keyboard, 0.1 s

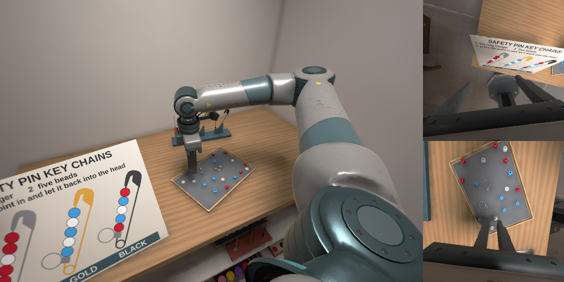R -67 507 511, 0 100 1, 28 0 -96, 21. L -404 231 151, 0 100 0, 67 0 74, 128. Base. Head -48 37. Camera 1403, 0 60 80, 100 0 0

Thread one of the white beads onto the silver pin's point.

R> f6
